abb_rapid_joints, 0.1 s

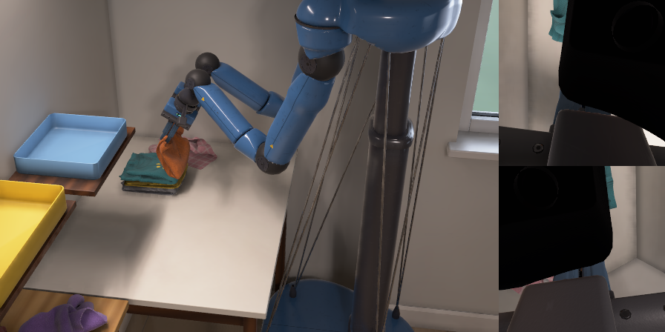R joints -12 9 118 -2 -98 -80, 551 -122 202, 48 7 -87, 87 0 49, 7. L joints -31 17 107 -13 -97 -64, 552 -15 201, 48 -3 -87, -87 0 -48, 7. Torso joints 701. Base. Camera 1 1825 1232, 13 -85 -51, -99 -16 0
T_ROB_R: MoveAbsJ [-12.1,9.5,117.7,-1.9,-97.9,-79.9], vmax, fine, tool0;
T_ROB_R: g_MoveTo 7.0;
T_ROB_L: MoveAbsJ [-31.5,17.2,106.7,-13.1,-97.5,-63.7], vmax, fine, tool0;
T_ROB_L: g_MoveTo 7.0;
Set_torso [701.4];
Set_base [0.0,0.0,0.0];

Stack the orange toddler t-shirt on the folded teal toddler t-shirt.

T_ROB_R: MoveAbsJ [-11.6,11.9,114.5,-1.4,-98.5,-80.2], vmax, fine, tool0;
T_ROB_R: g_MoveTo 5.9;
T_ROB_L: MoveAbsJ [-30.3,19.3,103.6,-11.8,-97.8,-64.0], vmax, fine, tool0;
T_ROB_L: g_MoveTo 6.0;
